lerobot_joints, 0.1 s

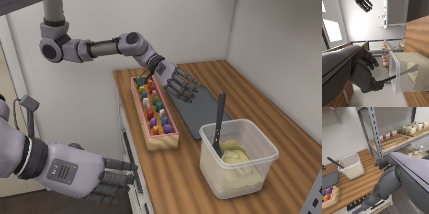R joints -22 40 135 50 -50 50, 393 -233 297, 4 73 -68, 99 -12 -7, 96, tips 15 -12 123, 26 105 124, 5 106 125, -16 106 122, -40 102 103. L joints -14 1 120 55 -43 -109, 487 163 238, 88 1 -47, -18 93 -31, 42, tips 15 -18 124, 23 -75 126, 5 -75 125, -13 -75 122, -34 -76 109. Torso joints 754. Base. Camera 599 -583 698, -22 80 -56, 96 28 3
{"right_j1.pos": -22.2, "right_j2.pos": 40.1, "right_j3.pos": 134.6, "right_j4.pos": 49.7, "right_j5.pos": -50.3, "right_j6.pos": 49.8, "right_grip.pos": 100, "right_thumb_x.pos": 15.1, "right_thumb_y.pos": -12.1, "right_thumb_z.pos": 123.1, "right_index_x.pos": 25.9, "right_index_y.pos": 105.4, "right_index_z.pos": 124.4, "right_middle_x.pos": 5.0, "right_middle_y.pos": 106.3, "right_middle_z.pos": 125.3, "right_ring_x.pos": -16.1, "right_ring_y.pos": 106.2, "right_ring_z.pos": 121.7, "right_little_x.pos": -39.7, "right_little_y.pos": 102.0, "right_little_z.pos": 103.2, "left_j1.pos": -14.2, "left_j2.pos": 1.0, "left_j3.pos": 119.8, "left_j4.pos": 54.7, "left_j5.pos": -42.7, "left_j6.pos": -109.5, "left_grip.pos": 44, "left_thumb_x.pos": 14.7, "left_thumb_y.pos": -18.2, "left_thumb_z.pos": 124.1, "left_index_x.pos": 23.0, "left_index_y.pos": -74.8, "left_index_z.pos": 125.7, "left_middle_x.pos": 5.0, "left_middle_y.pos": -75.5, "left_middle_z.pos": 125.3, "left_ring_x.pos": -13.3, "left_ring_y.pos": -75.5, "left_ring_z.pos": 122.0, "left_little_x.pos": -34.1, "left_little_y.pos": -75.9, "left_little_z.pos": 109.3, "t1.pos": 754.4, "forward.pos": 0.0, "left.pos": 0.0, "turn_left.pos": 0.0}

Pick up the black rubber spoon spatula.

{"right_j1.pos": -22.3, "right_j2.pos": 40.2, "right_j3.pos": 134.6, "right_j4.pos": 49.8, "right_j5.pos": -50.2, "right_j6.pos": 49.8, "right_grip.pos": 100, "right_thumb_x.pos": 15.0, "right_thumb_y.pos": -12.0, "right_thumb_z.pos": 123.1, "right_index_x.pos": 25.9, "right_index_y.pos": 105.4, "right_index_z.pos": 124.4, "right_middle_x.pos": 5.0, "right_middle_y.pos": 106.3, "right_middle_z.pos": 125.3, "right_ring_x.pos": -16.1, "right_ring_y.pos": 106.2, "right_ring_z.pos": 121.8, "right_little_x.pos": -39.7, "right_little_y.pos": 102.0, "right_little_z.pos": 103.2, "left_j1.pos": -9.6, "left_j2.pos": -2.5, "left_j3.pos": 113.7, "left_j4.pos": 56.2, "left_j5.pos": -37.2, "left_j6.pos": -113.9, "left_grip.pos": 43, "left_thumb_x.pos": 15.4, "left_thumb_y.pos": -18.7, "left_thumb_z.pos": 124.0, "left_index_x.pos": 23.0, "left_index_y.pos": -74.9, "left_index_z.pos": 125.7, "left_middle_x.pos": 5.0, "left_middle_y.pos": -75.0, "left_middle_z.pos": 125.0, "left_ring_x.pos": -13.7, "left_ring_y.pos": -75.7, "left_ring_z.pos": 122.0, "left_little_x.pos": -33.7, "left_little_y.pos": -75.8, "left_little_z.pos": 109.4, "t1.pos": 754.4, "forward.pos": 0.3, "left.pos": -0.1, "turn_left.pos": 0.0}
